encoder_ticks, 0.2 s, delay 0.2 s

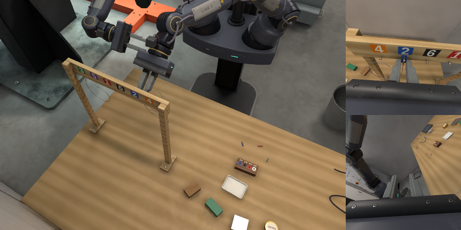R joints 61 50 58 79 20 86 -59, 480 -248 268, -3 99 -13, 70 -7 -71, 25. L joints -42 63 -19 39 -31 42 39, 735 -117 334, 81 -9 -58, -11 -99 0, 11. Torso joints 502. Camera 1157 190 979, -50 -24 -83, -40 92 -3
2744,2611,2707,2944,2280,3024,1375,25,1574,2762,1830,2497,1701,2523,2486,11,502

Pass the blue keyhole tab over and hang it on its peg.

2744,2611,2707,2944,2280,3024,1375,25,1572,2762,1825,2511,1698,2511,2495,0,502
